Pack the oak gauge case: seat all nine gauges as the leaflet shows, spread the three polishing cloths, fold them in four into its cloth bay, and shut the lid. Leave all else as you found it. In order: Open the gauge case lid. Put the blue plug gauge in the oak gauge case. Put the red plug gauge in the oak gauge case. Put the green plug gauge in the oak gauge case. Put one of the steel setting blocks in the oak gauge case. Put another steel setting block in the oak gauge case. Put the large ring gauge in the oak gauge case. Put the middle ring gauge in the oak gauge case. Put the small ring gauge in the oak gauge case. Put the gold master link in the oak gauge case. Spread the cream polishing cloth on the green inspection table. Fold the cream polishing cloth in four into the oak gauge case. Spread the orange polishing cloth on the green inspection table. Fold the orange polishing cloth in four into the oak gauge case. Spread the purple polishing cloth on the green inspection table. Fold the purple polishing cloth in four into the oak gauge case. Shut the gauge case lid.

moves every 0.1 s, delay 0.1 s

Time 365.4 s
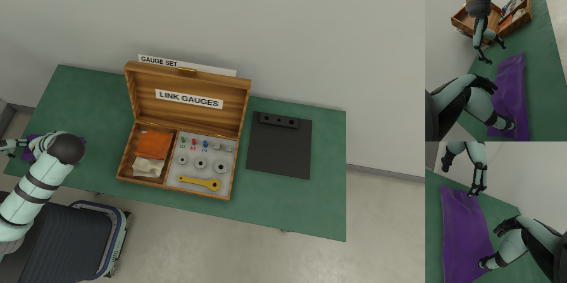C569 R331754343500600500446500584058t513504605i518574606m504574605e396662303 L291755335499600500417500444067t512501605i518421605m503421605e214669342

R493497510500484500500 L508496500500516500500e507490499
R492498510500484500500 L509498500500515499500e510490500
R490499509500485500500 L512500500500515499500e513491502
R488502508500485500500 L514502500499516500500e520494502
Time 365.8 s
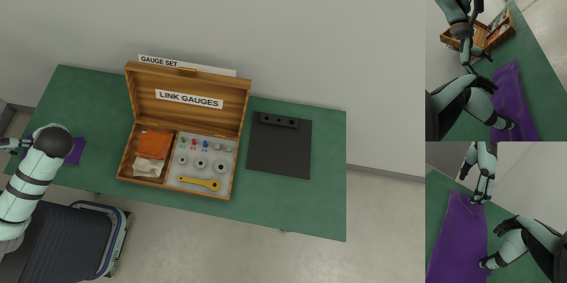C569 R327754347500600500427500568058t513504605i518574606m504574605e390657306 L295754336500600501406500465067t512501605i518421605m503421605e216663341

R487503508500484500500 L515503499500516500500
R488504508500485500500 L515504499500515500500
R487500509500485500500 L516500500500515500500
R487503507500484500500 L515502499500515500500
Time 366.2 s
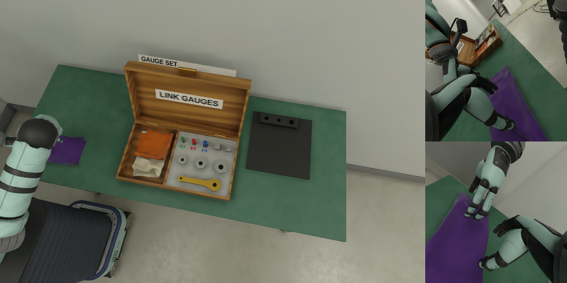C569 R322755352500600500413500549058t513504605i518574606m504574605e379655311 L301756336500600500401500489067t512501605i518421605m503421605e225661342

R487503507500484500500 L515503499500515500500
R488503508500485500500 L515503499500515500500
R490503506501488500500 L512502499500513500500
R492501504501491500500 L509500499500509500500
